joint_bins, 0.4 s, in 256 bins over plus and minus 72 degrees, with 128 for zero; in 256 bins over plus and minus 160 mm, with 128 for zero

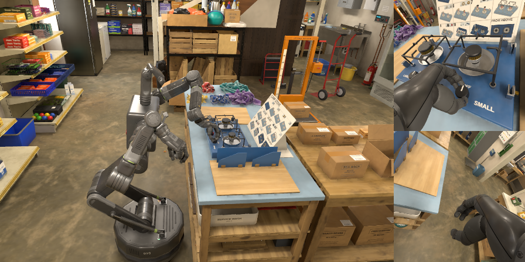R joints 128 109 -58 129 -82 116 -145, 203 -465 242, 0 0 -100, 94 -34 0, 26, tips 15 26 125, 24 67 125, 6 68 125, -10 40 66, -21 39 60. L joints 123 7 -110 114 74 -87 157, 444 -24 77, 23 -25 -94, -73 -68 0, 24, tips 16 -29 124, 24 -67 125, 6 -67 125, -10 -43 56, -22 -41 51. Torso joints 235. Base. Camera 185 -1485 962, 9 87 -49, 100 -8 3

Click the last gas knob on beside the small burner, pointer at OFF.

128 128 128 128 128 128 128 69 128 128 128 128 128 128 128 128 128 128 128 128 128 128 128 124 129 130 128 125 125 128 23 128 128 128 128 128 128 128 128 128 128 128 128 128 128 128 128 128 128 128
